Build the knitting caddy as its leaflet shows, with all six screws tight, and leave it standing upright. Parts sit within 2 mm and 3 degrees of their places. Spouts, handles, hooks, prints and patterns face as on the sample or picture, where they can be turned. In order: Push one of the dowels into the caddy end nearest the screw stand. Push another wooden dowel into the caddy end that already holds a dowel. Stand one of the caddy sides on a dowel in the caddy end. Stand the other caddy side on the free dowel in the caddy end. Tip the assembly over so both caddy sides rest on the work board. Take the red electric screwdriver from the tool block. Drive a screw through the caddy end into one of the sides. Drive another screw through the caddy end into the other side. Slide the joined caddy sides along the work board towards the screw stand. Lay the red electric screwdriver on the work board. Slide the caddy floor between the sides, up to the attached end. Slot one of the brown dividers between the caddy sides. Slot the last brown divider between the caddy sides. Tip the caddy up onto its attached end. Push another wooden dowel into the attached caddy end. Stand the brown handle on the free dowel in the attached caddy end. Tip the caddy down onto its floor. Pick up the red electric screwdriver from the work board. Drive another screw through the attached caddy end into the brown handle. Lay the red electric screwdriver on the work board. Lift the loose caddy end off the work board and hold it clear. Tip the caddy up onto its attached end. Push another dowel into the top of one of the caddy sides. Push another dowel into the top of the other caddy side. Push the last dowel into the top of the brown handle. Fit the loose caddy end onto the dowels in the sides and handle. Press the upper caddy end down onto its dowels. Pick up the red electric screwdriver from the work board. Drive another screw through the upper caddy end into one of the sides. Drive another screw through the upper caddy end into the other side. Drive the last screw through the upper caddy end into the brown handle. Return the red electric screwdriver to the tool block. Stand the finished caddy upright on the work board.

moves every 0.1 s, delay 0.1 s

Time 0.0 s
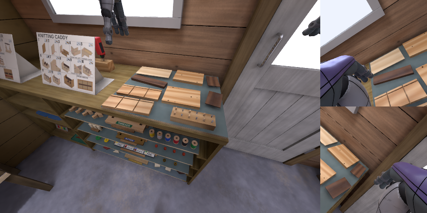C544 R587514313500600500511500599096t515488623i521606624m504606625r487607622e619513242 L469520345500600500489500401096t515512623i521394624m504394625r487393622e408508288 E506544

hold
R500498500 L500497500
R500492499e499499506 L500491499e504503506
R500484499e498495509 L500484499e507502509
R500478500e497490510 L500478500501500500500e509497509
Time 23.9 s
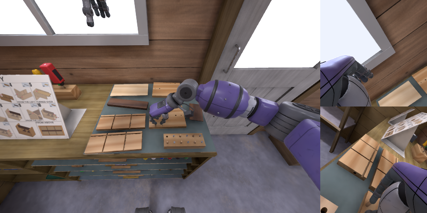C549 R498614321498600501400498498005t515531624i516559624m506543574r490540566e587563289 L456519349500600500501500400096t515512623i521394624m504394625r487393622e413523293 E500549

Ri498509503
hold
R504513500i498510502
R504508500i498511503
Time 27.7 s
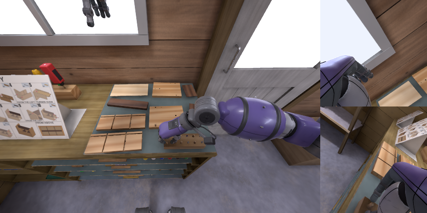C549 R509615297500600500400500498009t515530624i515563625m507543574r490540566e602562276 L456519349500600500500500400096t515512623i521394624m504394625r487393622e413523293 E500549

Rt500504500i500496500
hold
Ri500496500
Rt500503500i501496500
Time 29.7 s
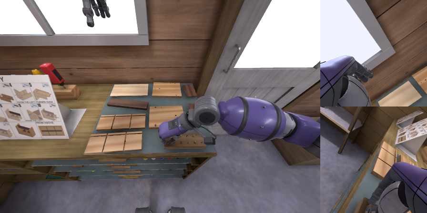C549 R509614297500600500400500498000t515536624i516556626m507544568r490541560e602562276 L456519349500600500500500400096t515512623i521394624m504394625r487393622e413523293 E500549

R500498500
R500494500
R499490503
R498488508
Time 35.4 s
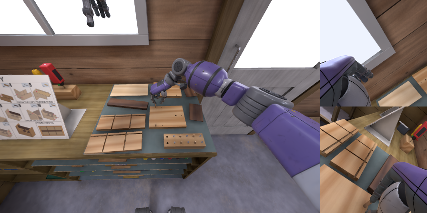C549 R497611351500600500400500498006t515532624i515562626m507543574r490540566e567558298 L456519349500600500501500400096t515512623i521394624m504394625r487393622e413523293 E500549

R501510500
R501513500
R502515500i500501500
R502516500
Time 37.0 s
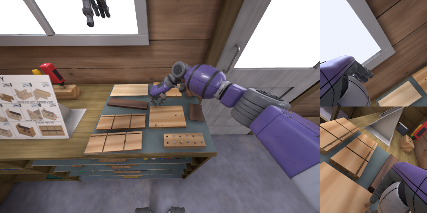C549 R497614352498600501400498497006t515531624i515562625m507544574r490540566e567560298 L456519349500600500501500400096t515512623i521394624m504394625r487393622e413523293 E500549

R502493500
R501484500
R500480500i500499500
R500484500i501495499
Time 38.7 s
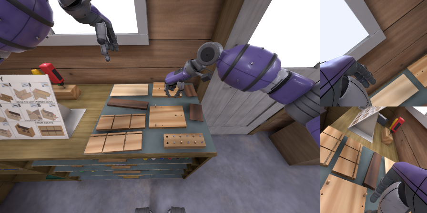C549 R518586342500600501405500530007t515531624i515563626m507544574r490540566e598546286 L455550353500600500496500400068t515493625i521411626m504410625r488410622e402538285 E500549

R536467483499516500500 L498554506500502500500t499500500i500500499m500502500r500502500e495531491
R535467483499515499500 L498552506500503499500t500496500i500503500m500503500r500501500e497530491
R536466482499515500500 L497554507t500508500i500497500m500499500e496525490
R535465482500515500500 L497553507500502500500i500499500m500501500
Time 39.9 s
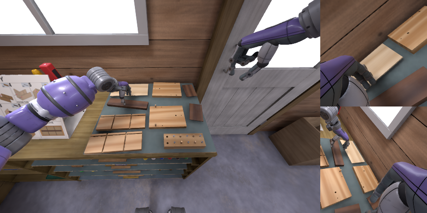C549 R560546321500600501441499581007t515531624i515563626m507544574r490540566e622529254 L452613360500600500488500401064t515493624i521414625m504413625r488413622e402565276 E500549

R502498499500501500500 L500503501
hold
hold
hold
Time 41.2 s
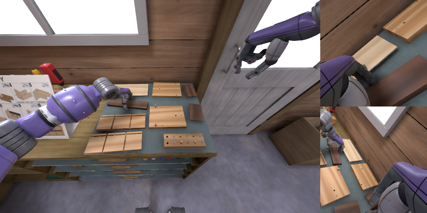C549 R561545321500600500442500582007t515531624i515563626m507544574r490540566e623529253 L452622360500600500488500401064t515493624i521414625m504413625r488413622e403568275 E500549

hold
hold
Lt500495500i500505500m500505500r500505500
hold
Lt500495500i500505500m500505500r500505500
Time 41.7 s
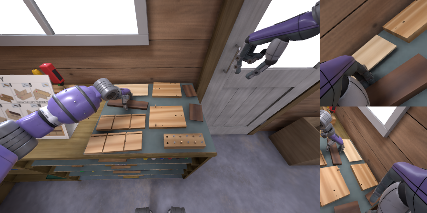C549 R561545321500600500442500582007t515531624i515563626m507544574r490540566e623529253 L452622360500600500488500401058t515490624i521417625m504417625r488416622e403568275 E500549

Lt500496500i500505500m500505500r500505500
Lt500496500i500505500m500505500r500505500
Lt500496500i500505500m500505500r500505500
Lt500494500i500503500m500501500r500505500
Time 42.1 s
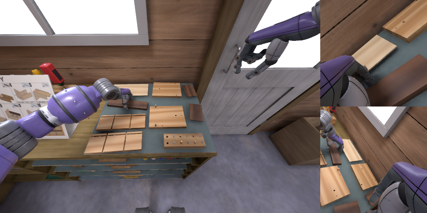C549 R561545321500600500442500582007t515531624i515563626m507544574r490540566e623529253 L452622360500600500488500401051t515488625i521421625m504421626r488421622e403568275 E500549

Lt501478497i500510499m500504499r500502500
Lt502464491i500517497m500508498r500504499
Lt503461489i499520496m500510497r500505499
Lt503461488i499523495m500513497
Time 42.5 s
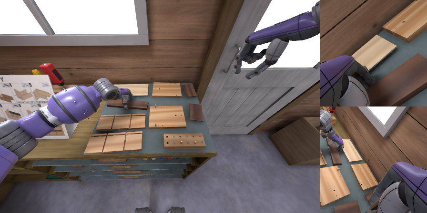C549 R561545321500600500442500582007t515531624i515563626m507544574r490540566e623529253 L452622360500600500488500401048t516485624i521422625m504421625r487422622e403568275 E500549

Lt502461488i499524495m500514497
Lr501506499
hold
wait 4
L500496500
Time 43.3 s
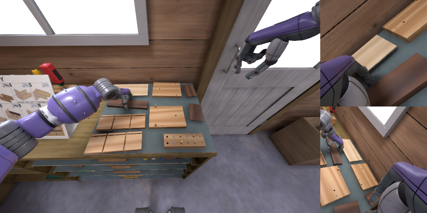C549 R561545321500600500442500582007t515531624i515563626m507544574r490540566e623529253 L452622360500600500488500401048t516485625i520422626m504422626r488422622e403568275 E500549

L500491500
L499486502500499500500
L499484503500496500500
L499487505500492500500t500461487
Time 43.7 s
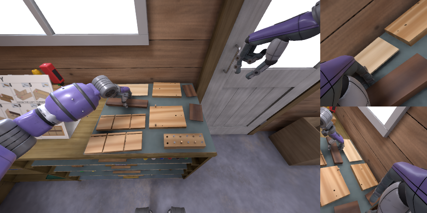C549 R561545321500600500442500582007t515531624i515563626m507544574r490540566e623529253 L452618360500600500490500400048t516485625i520422626m504422626r488422622e403567276 E500549

L499494506500490500500
L499501504500492500500
L499504503500495501500
hold
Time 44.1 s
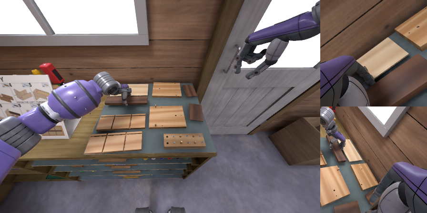C549 R561545321500600500442500582007t515531624i515563626m507544574r490540566e623529253 L452617362500600500502500400048t515485624i520422626m504422626r488422622e405567278 E500549

hold
hold
L500502500
L500505500500500499500
L501509500500501499500
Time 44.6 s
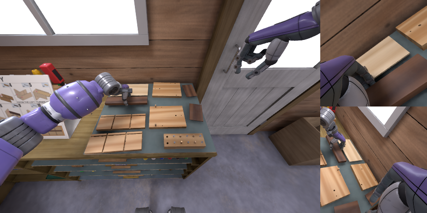C549 R561545321500600500442500582007t515531624i515563626m507544574r490540566e623529253 L451618362500600500502500400048t515485624i520422626m504422626r488422622e406568278 E500549

L501510501500502499500
L500508501
L500505500500501499500
L500503500
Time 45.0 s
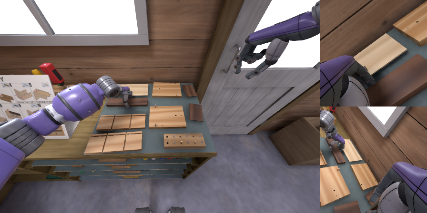C549 R561545321500600500442500582007t515531624i515563626m507544574r490540566e623529253 L452621363501600500500500400048t515485624i520422626m504422626r488422622e406569277 E500549

hold
hold
hold
L500500500t500479496i500512498m500507498r500503500
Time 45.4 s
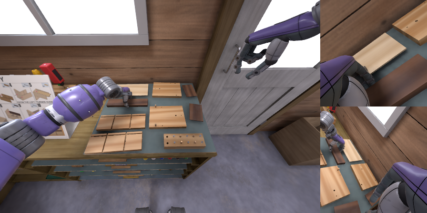C549 R561545321500600500442500582007t515531624i515563626m507544574r490540566e623529253 L452622363502600500500500400048t515485624i520422626m504422626r488422622e406569277 E500549

Lt501500500i500501500m500501500r500501500
Lt500501500i500499500m500499500r500499500
Lt500501500i500498500m500498500r500498500
Lt499500500i500497500m500497500r500497500
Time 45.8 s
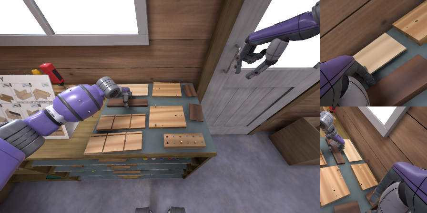C549 R561545321500600500442500582007t515531624i515563626m507544574r490540566e623529253 L452622363502600500500500400052t516488624i520421626m504421626r488422622e406569277 E500549

Lt500501500i500497500m500497500r500497500
Lt500507500i500492500m500492500r500492500
Lr500492500
Lt500505500i500496500m500496500r500495500
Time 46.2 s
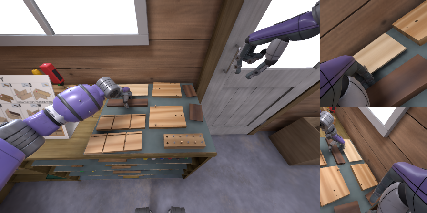C549 R561545321500600500442500582007t515531624i515563626m507544574r490540566e623529253 L452622363502600500500500400061t515492625i520415626m504415626r487416622e406569277 E500549

Lt500501500
hold
Lt500499500
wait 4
Rt500499501i500502500m499500501
Rt500490502i500512502m499501510
Rt500475503i502526502m498514535
Rt500465500i505535500m498537547
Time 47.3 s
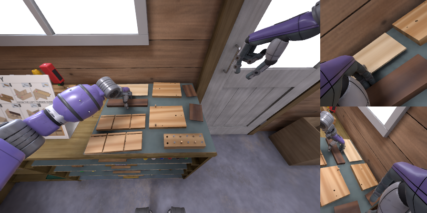C549 R561545321500600500442500582015t515526625i515570627m506543580r490540566e623529253 L452622363502600500500500400066t515494624i520413626m504413626r487413622e406569277 E500549

Rt500466497i507530497m498557539
Ri507518496m502545517
Rm502527502
Rm502512499
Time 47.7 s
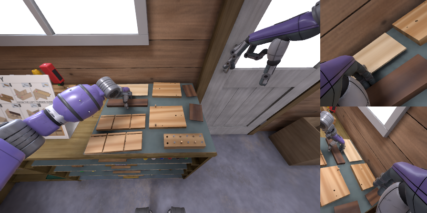C549 R561545321500600500442500582095t515490624i523603625m505597626r490540566e623529253 L452622363502600500500500400066t515494624i520413626m504413626r487413622e406569277 E500549

hold
Ri500504499
hold
hold
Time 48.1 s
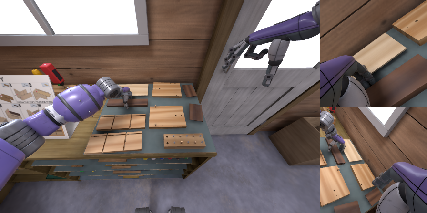C549 R561545321500600500442500582096t515488623i524604625m506606625r490540566e623529253 L452622363502600500500500400066t515494624i520413626m504413626r487413622e406569277 E500549

hold
L500492499t500504500i501496500m500496500r500496500
L500484497t500509500i501491500m500490500r500490500
L500476489500499500500t500514500i500486500m500485500r500485500e489489498
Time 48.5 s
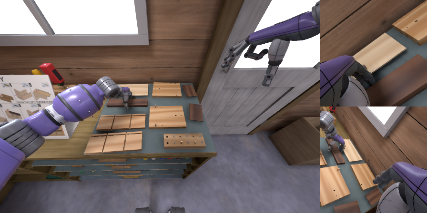C549 R561545321500600500442500582096t515488623i524606624m506606625r490540566e623529253 L452620362502600500500500400069t515495625i521411626m504411626r487411622e405568277 E500549

L500474478t500513499i500490500m500487500r500487500
L499478464500498501500i500493499
L499485453
L499490448499498501500
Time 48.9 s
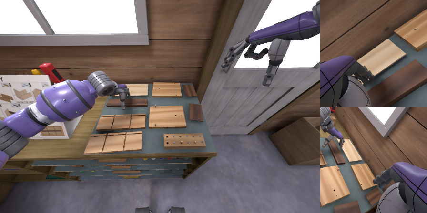C549 R561545321500600500442500582096t515488623i524606624m506606625r490540566e623529253 L452610351501600501502501400096t515509624i521398625m504397626r487396622e397565270 E500549

L499493449499497500500
L499502457e484495479
L499512468499499501500e490498484
L500517482499499501500e496503490
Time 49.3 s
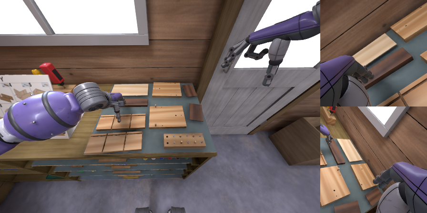C549 R561545321500600500442499582096t515488623i524606624m506606625r490540566e623529253 L451609331500600501505501400096t515510624i521397625m504396626r487396622e390563261 E500549

L500517493e500505495
L500511498
L500503500
hold
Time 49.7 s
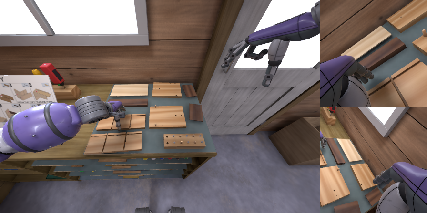C549 R561546321500600500442500582096t515488623i524606624m506606625r490540566e623529253 L451615328500600500506500400096t515510624i521397625m504396626r487396622e390565260 E500549

hold
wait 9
L500504500
L500508500
L500513500
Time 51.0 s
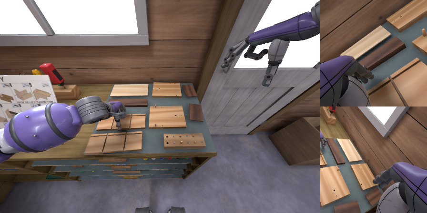C549 R561545321500600500442500582096t515488623i524606624m506606625r490540566e623529253 L451616328500600500506500400096t515510624i521397625m504396626r487396622e390565260 E500549

L500516500
L500514500
L500510500
hold
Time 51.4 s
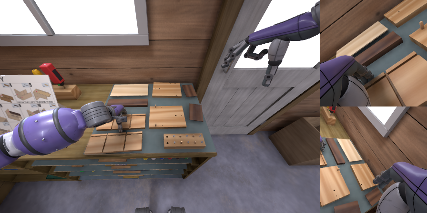C549 R561545321500600500442500582096t515488623i524606624m506606625r490540566e623529253 L451622328500600500506500400096t515510624i521397625m504396626r487396622e391568259 E500549

hold
L500500500
hold
hold
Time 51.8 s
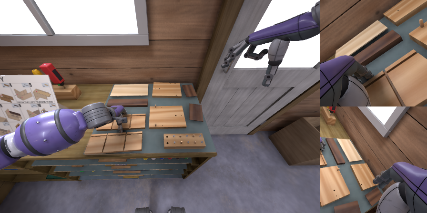C549 R561545321500600500442500582096t515488623i524606624m506606625r490540566e623529253 L451622328500600500506500400096t515510624i521397625m504396626r487396622e391568259 E500549

Lt500496501i500501500r500501500
Lt500493500i500504500m500504499r500504500
Li500503500
Lt500495500i500496499m500504500r500504500
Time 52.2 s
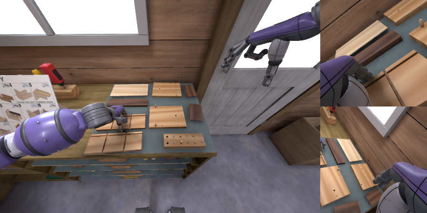C549 R561545321500600500442500582096t515488623i524606624m506606625r490540566e623529253 L451622328500600500506500400089t515505624i521402627m504400625r487399622e391568259 E500549

Lt500500501m500506500r500504500
Lt500500501r500504500
Lm500505500r500504500
Lt500487501i500505501m500502500r500502500
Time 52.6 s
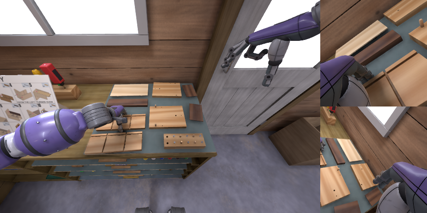C549 R561545321500600500442500582096t515488623i524606624m506606625r490540566e623529253 L451622328500600500506500400090t515506624i521397625m504404625r487403622e391568259 E500549

Lt501470501i499514503m500506500
Lt501457497i499522504m501510500
Lm501514500r500508501
Lt500461496i500521503m501516500
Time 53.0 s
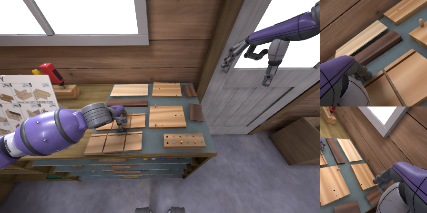C549 R561545321500600500442500582096t515488623i524606624m506606625r490540566e623529253 L451622328500600500506500400083t516499625i521400626m504402625r487402622e391568259 E500549

Lt500462496
Lt500461496
Lt500460496i499519502
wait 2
L500500500
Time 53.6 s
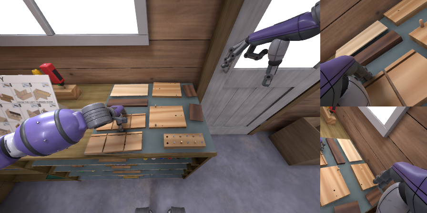C549 R561545321500600500442500582096t515488623i524606624m506606625r490540566e623529253 L451622328500600500506500400082t516500625i520403627m504404625r487404622e391568259 E500549

hold
hold
hold
Lt498460496i500518502r501506500
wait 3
Lr501508501
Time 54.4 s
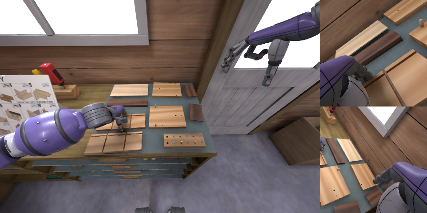C549 R561545321500600500442500582096t515488623i524606624m506606625r490540566e623529253 L451622328500600500506500400082t515500625i521403627m504404625r487404622e391568259 E500549

hold
hold
hold
hold
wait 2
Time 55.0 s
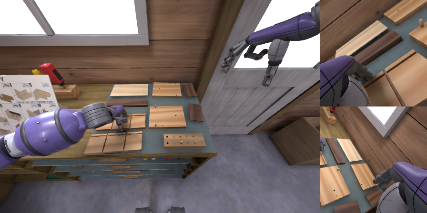C549 R561545321500600500442500582096t515488623i524606624m506606625r490540566e623529253 L451622328500600500506500400082t515500625i521403627m504404625r488404622e391568259 E500549

R495499502500503500500t500505501i500496501m500499500 L500496500
R488497504500506500500t500511501i500491501m500493500 L500491500
R478495508500510500500t500516501i500486501m500488500 L501483501501499498500
R470494511500513500500t500514500i500488500m500488500 L502477501502498497500
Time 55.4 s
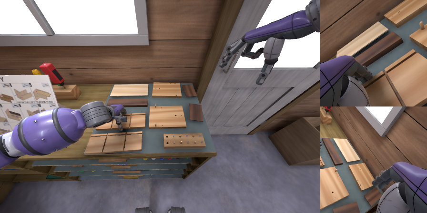C549 R556544323500600500450500586084t515498624i524596626m506599625r490540566e620529259 L451619328501600500506500400082t515500625i521403627m504404626r488404622e390567259 E500549

R465493512500516500500t500513500i500489500m500488500e481490536 L505474502504497494500
R462492513500517500500t500513500i500489500m500488500e475486539 L509473502506495490500e495493499
R461491513500518500500t500508500i500488500m500488500 L511473503507493488500
R462491513500518500500t500506500i500489500m500488500 L512474504508492487500
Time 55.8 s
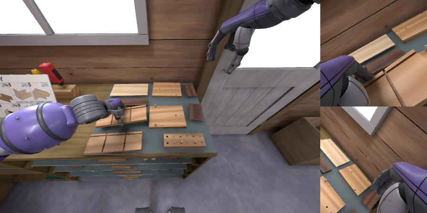C549 R541540328500600500472500596054t515514624i524582626m506584625r490540566e610523275 L455607329513599509514507401082t515500625i521403627m504404626r488404622e389564259 E500549

R462493513500518500500t500503500i500495500m500494500 L513475503509492486500
R461492513501518500500t500503500i500496500m500495500 L514475504509492485500
R462492513501517500500t500503500m500496500 L513477507508493486500
R461492513500517500500t500499500i500499500m500499500e456475523 L513477509509492486500
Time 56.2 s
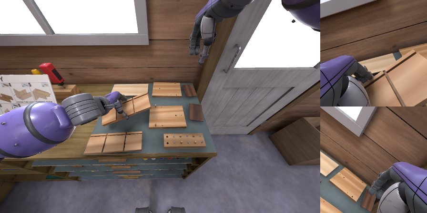C549 R524537334500600500498500600043t515517624i524575626m506576625r490540566e593517290 L462596332531592524528515405082t515501625i521403627m504404626r488404622e389565258 E500549

R461493513500518500500t500504500i500497500m500498500r500500498e456467516 L513477511509492486500t501460496i500517502m500514499r500507501
R461492513500518500500t500501500i500499500r500500501e453464511 L514478512509492486500
R462493513500518500500t500503500i500498500m500498500r500500499e452467507 L514479512509492486500
R462491513501518501500t500501500i500501500m501500500r500500501e450467502 L515478512509492486500
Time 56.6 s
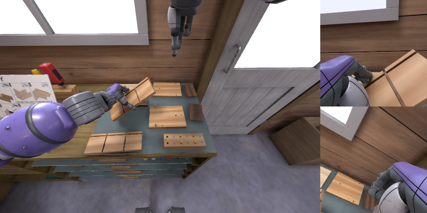C549 R507534339501600499525500597040t515519624i524573626m506574625r490540566e572502295 L468586338545579540543520412082t515500625i521403627m503404625r487404622e393570260 E500549

R465492512501516501500e451474500 L515483509509492486500
R467493511501515500500e450484501 L516488506509492486500
R476494509501511500500e463493501 L515493502509492486500
R484497506500507500500m499500500 L515498499508492486500
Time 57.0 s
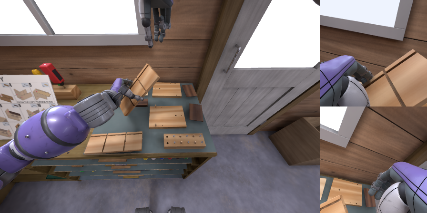C549 R494531344500600500546500589040t515520624i524574626m507575625r490540566e553495295 L475580341554563556557521421082t515500625i521403627m503404625r487404622e400579261 E500549

L515499497509492486500
R498500500 L514499495509492486500
R500500500 L514499494509492486500e521524491
L513499495509493487500
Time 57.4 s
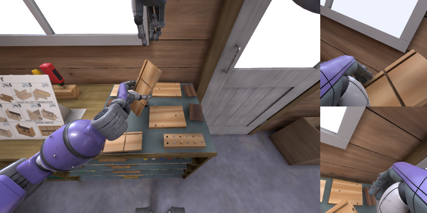C549 R492531345500600500548500588040t515520624i524574626m506575625r490540566e549495295 L481579340558543569570517431082t515500625i521403627m503404625r487404622e408589257 E500549

L514500497509492486500
L514499500509492486500
L515501501508492486500
L515501502508492487500e530516494
